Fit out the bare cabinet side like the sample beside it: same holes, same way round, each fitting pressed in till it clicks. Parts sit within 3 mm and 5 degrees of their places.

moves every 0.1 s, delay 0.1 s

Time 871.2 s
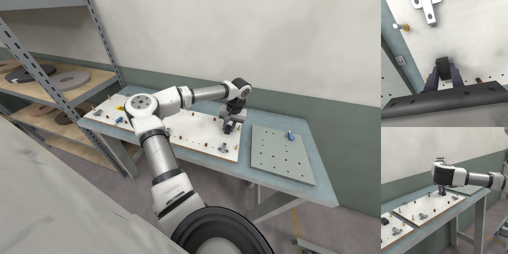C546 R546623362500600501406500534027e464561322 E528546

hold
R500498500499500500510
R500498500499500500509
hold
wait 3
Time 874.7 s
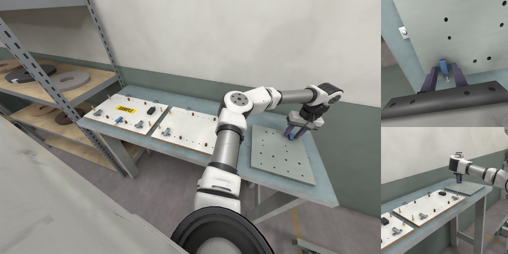C546 R620623350500600500406500534036e532563330 E528546

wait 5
R500500500500500500464
hold
hold
hold
hold
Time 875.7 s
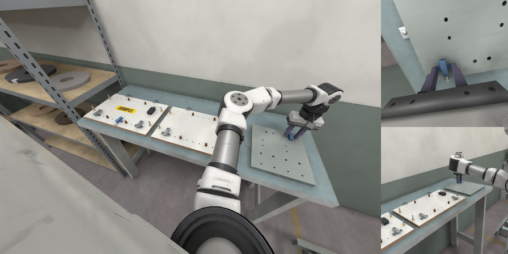C546 R620623350500600500406500534027e532563330 E528546

hold
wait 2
R500496500
R500490500
R498481500500502500500
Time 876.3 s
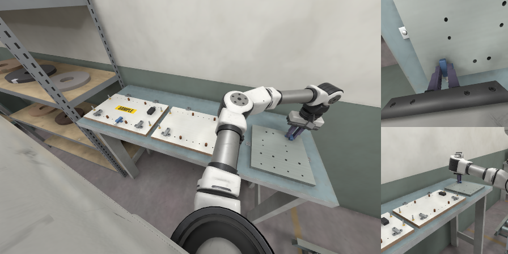C546 R620622350500600500406500534015e532563330 E528546

R496473499500506500500
R489473499500513500500
R481480499500523500500
R471490499500530501500
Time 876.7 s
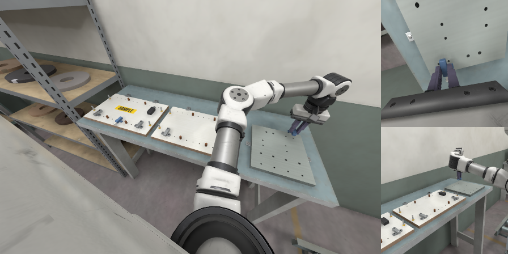C546 R618612350500600500410500543015e530558329 E528546

R462496498500533500500
R455499497500534500500
R451500496500534500500
R450501496500534501500
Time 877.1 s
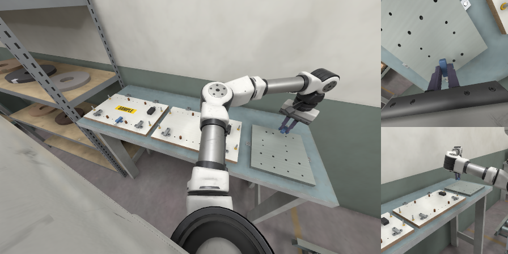C546 R603609349500600501439500579015e514557332 E528546

R450501497500534501500
R450500497499534500500
R450500496499534500500
R450500496500534501500
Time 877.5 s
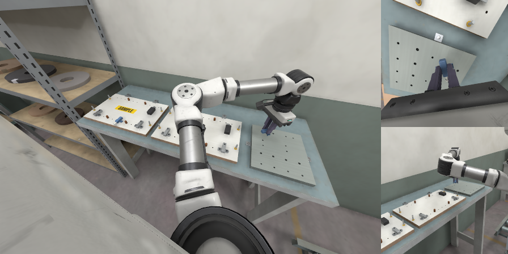C546 R582610348500600501485499599015e492558332 E528546

R450501496500534501500
R450500497500535500500
R449500497500535500500
R450500497500534501500
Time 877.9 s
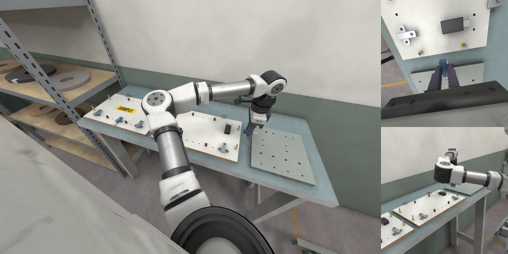C546 R558610346501600501541499591015e467563325 E528546

R450500496500534501500
R450500496499534501500e460500474
R450500497499534500500e460497470
R451500497500535500500e462502469
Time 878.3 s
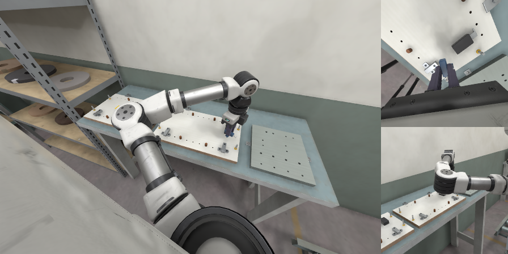C546 R539610345500600500576500565015e453565317 E528546

R451500496500535500500e465497466
R454501496500534501500e469498467
R458500497500534501500e474505471
R466503498500534500500e479502474
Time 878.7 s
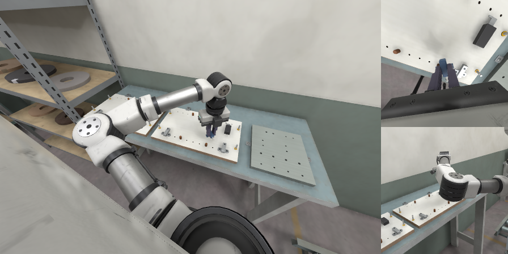C546 R518610344500600500598500521015e438564303 E528546

R473508499500533500500e485496478
R481512499500528500500
R489514499500519500500
R495515499500510501500
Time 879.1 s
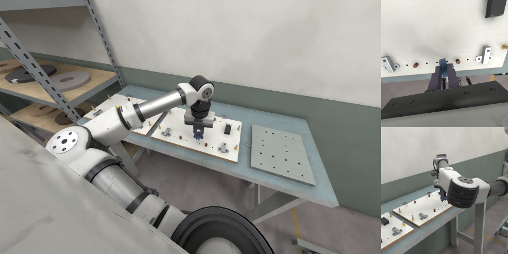C545 R506613343501600500597499474015e431566294 E528546

R498513500
R499509500
hold
R500502500
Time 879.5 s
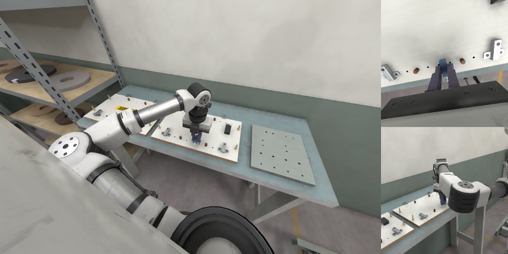C546 R505618343500600500594500466015e430569293 E528546

hold
hold
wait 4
R500502500
R500504501500501499500
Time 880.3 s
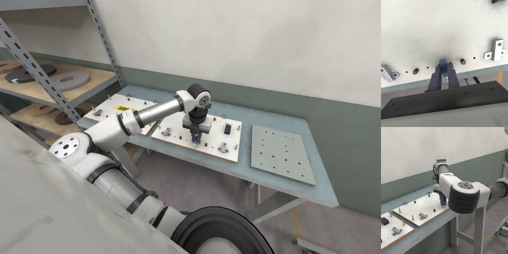C546 R505618343500600500594500466015e430569293 E528546

R500505501
R500505500
R500505500
R500505500
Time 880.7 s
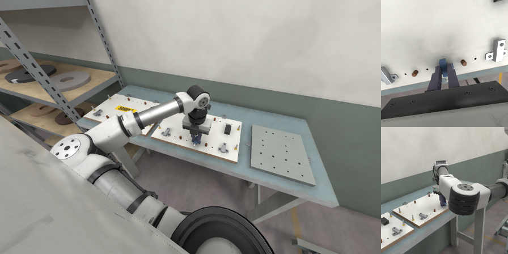C546 R505620343501600500594499465015e430571293 E528546

hold
hold
hold
R500505500
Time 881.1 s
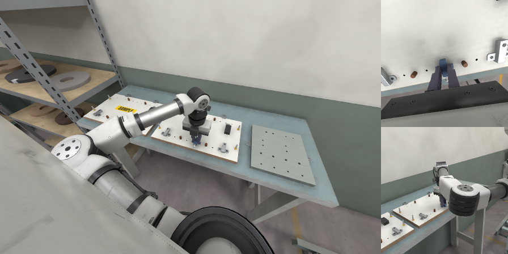C546 R505622343501600500594499465015e429571293 E528546

R500510500
R500513500
R500518500
R500518500
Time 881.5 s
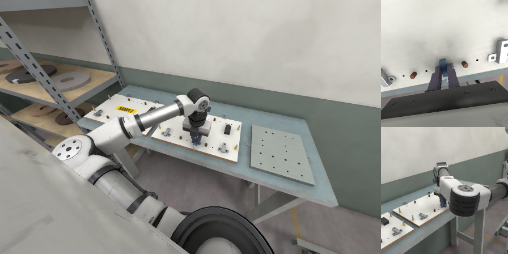C545 R505623343501600501594500465015e430572293 E528546

hold
hold
R500511500
R500504500
R500501500
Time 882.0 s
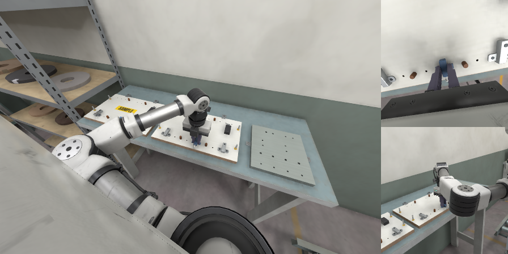C545 R505623343500600500594500465015e430572293 E528546

R500498500
hold
hold
R500498500500500500514
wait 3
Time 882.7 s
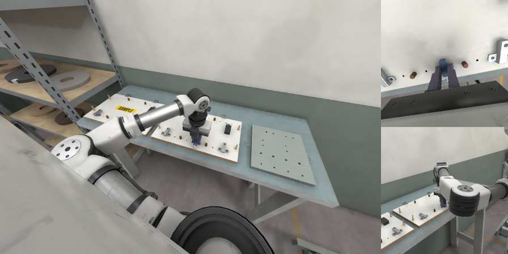C546 R505622343500600500594500465015e429571292 E528546

hold
R500499500
R500499500
R500494500
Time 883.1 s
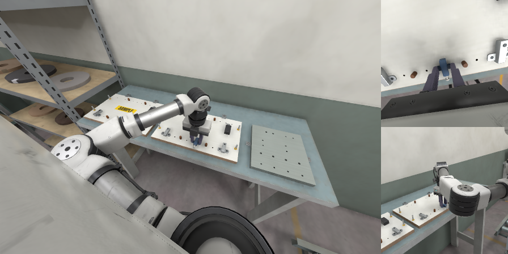C546 R505622343500600500594500465029e429571292 E528546

R500487500
R500476500
R500467500
R500462500
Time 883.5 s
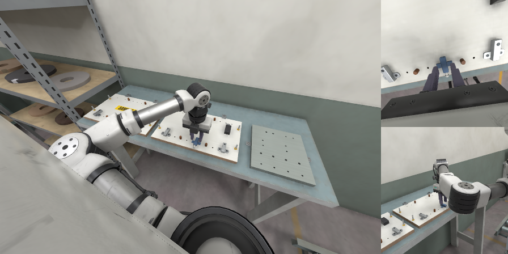C546 R505616343500600500594500465029e430568292 E528546

R500461500
R500465500e505473497
R500472500e505468494
R500481500e504477495
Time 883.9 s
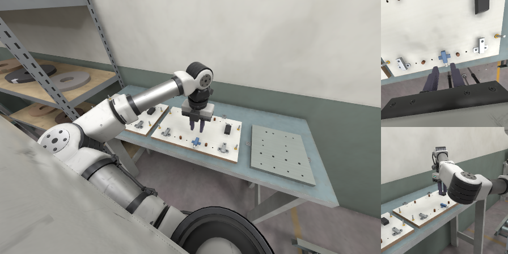C546 R505600343500600500594500465029e431559292 E528546

R500489500
R500495500
hold
hold
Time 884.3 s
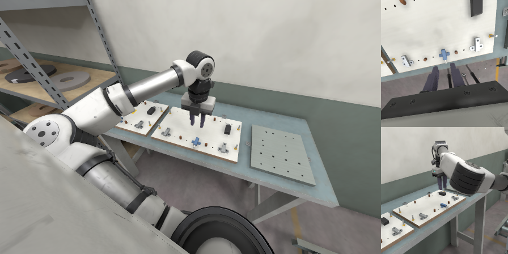C546 R505594343500600500594500465029e432553291 E528546

hold
hold
hold
hold
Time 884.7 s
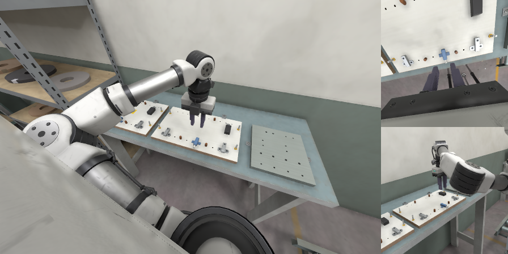C546 R505594343500600500594500465029e432553291 E528546

hold
hold
hold
hold
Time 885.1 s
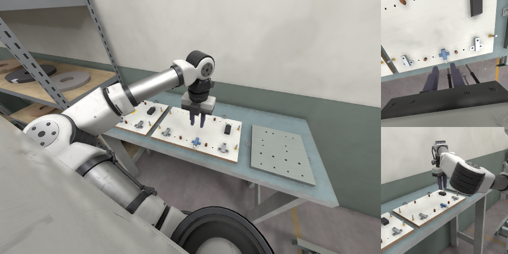C546 R505594343500600500594500465029e432553291 E528546

done
